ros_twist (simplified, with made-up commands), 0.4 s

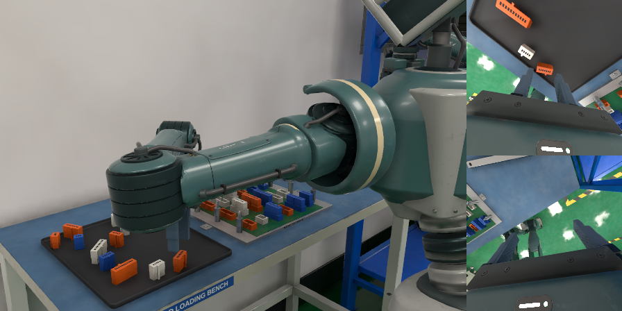R 363 -357 272, -1 0 -100, -13 -99 0, 110. L 288 378 69, 1 0 -100, 64 -77 0, 43. Base. Camera -439 720 483, 81 -52 -29, -54 -84 1

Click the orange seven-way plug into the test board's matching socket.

right_twist: {linear: {x: 0.000, y: 0.000, z: 0.000}, angular: {x: 0.00, y: 0.00, z: 0.00}}
right_gripper: {position: 0.110}
left_twist: {linear: {x: 0.001, y: -0.003, z: -0.060}, angular: {x: 0.00, y: 0.00, z: -0.02}}
left_gripper: {position: 0.043}
cmd_vel: {linear: {x: 0.000, y: 0.000}, angular: {z: 0.000}}
